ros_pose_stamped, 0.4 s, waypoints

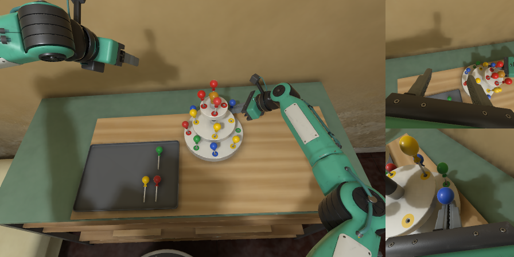R 783 -95 85, 6 76 -65, 99 -14 -7, 2. L 617 188 406, 65 -1 -76, -2 -100 0, 70. Base. Camera 246 -153 763, 51 22 -83, 31 -95 -7
right_pose: {position: {x: 0.7831, y: -0.0951, z: 0.0847}, orientation: {x: -0.696, y: -0.583, z: -0.294, w: 0.298}}
right_gripper: {position: 0.0024}
left_pose: {position: {x: 0.6170, y: 0.1883, z: 0.4059}, orientation: {x: 0.938, y: -0.008, z: 0.347, w: 0.004}}
left_gripper: {position: 0.0697}
base: {forward: 0.0000, left: 0.0000, turn_left: 0.000}

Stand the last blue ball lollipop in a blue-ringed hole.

right_pose: {position: {x: 0.7826, y: -0.0935, z: 0.0845}, orientation: {x: -0.696, y: -0.583, z: -0.294, w: 0.298}}
right_gripper: {position: 0.0000}
left_pose: {position: {x: 0.6166, y: 0.1883, z: 0.4061}, orientation: {x: 0.938, y: -0.007, z: 0.347, w: 0.003}}
base: {forward: -0.0002, left: 0.0000, turn_left: 0.000}
